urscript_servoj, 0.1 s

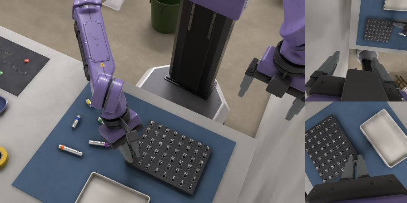R joints 87 -3 77 44 91 67 -48, 629 104 54, 13 40 -91, 95 -31 0, 12. L joints 160 -17 -30 95 51 -91 -4, 479 338 319, 0 0 -100, 0 -100 0, 94. Torso joints 710. Camera 954 305 912, -49 -23 -84, -51 86 6
servoj([1.5235, -0.0586, 1.3447, 0.7704, 1.5932, 1.1691, -0.8378]) # right
rq_move(222) # right
servoj([2.7987, -0.2895, -0.5227, 1.6556, 0.8980, -1.5936, -0.0690]) # left
rq_move(0) # left
set_torso([0.710])

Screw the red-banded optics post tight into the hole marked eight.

servoj([1.5974, -0.0394, 1.2391, 0.9532, 1.4183, 1.0443, -0.0656]) # right
rq_move(236) # right
servoj([2.7950, -0.2861, -0.5241, 1.6522, 0.8974, -1.5936, -0.0697]) # left
